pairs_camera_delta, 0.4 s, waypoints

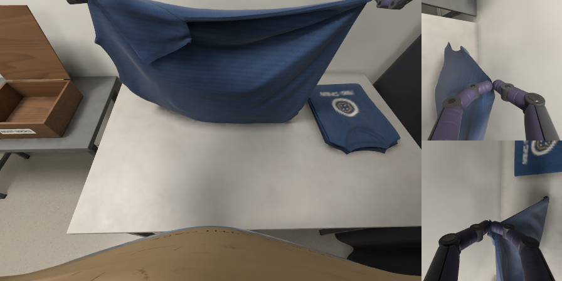R 351 -302 359, 0 -21 98, -4 98 21, 0, tips 0 -8 144, 0 5 144. L -276 -328 377, -1 -21 98, -8 -97 -21, 0, tips 0 9 144, 0 -7 143. Base. Head 0 57. Camera 600, 0 -54 -84

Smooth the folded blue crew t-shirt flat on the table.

R: position x=+1 y=-62 z=-34 rotation rx=+8.3 ry=+0.5 rz=-0.8 thumb thumb_x=+0 thumb_y=+24 thumb_z=-15 index index_x=+0 index_y=-35 index_z=-26 | L: position x=+0 y=-52 z=-39 rotation rx=+7.9 ry=-0.2 rz=+0.6 thumb thumb_x=+0 thumb_y=-27 thumb_z=-16 index index_x=+0 index_y=+34 index_z=-23 | base forward=+0 left=+0 turn_left=+0.0
